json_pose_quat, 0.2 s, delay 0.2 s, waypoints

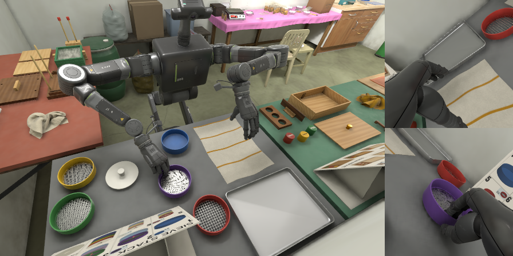R 529 -286 25, 29 11 -95, 89 33 31, 0, tips 15 37 124, 24 52 126, 7 53 125, -10 41 64, -21 39 57. L 540 52 178, 0 0 -100, -100 0 0, 96, tips 15 12 123, 21 -106 124, 4 -106 125, -13 -107 122, -28 -104 102. Base. Camera 952 -387 736, -62 32 -72, 41 91 5
{"right": {"position": [0.529, -0.286, 0.025], "rotation": [0.091, 0.565, 0.809, 0.130], "gripper": 0.000, "thumb": [0.015, 0.037, 0.124], "index": [0.024, 0.052, 0.126], "middle": [0.007, 0.053, 0.125], "ring": [-0.010, 0.041, 0.064], "little": [-0.021, 0.039, 0.057]}, "left": {"position": [0.540, 0.052, 0.178], "rotation": [0.001, 0.707, -0.707, -0.002], "gripper": 0.096, "thumb": [0.015, 0.012, 0.123], "index": [0.021, -0.106, 0.124], "middle": [0.004, -0.106, 0.125], "ring": [-0.013, -0.107, 0.122], "little": [-0.028, -0.104, 0.102]}, "base": [0.000, 0.000, 0.000]}

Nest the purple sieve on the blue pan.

{"right": {"position": [0.502, -0.273, 0.085], "rotation": [0.085, 0.527, 0.834, 0.136], "thumb": [0.016, 0.051, 0.120], "index": [0.022, 0.044, 0.123], "middle": [0.006, 0.047, 0.123], "ring": [-0.010, 0.041, 0.059], "little": [-0.021, 0.040, 0.053]}, "left": {"position": [0.540, 0.052, 0.179], "rotation": [0.001, 0.707, -0.707, -0.001]}}
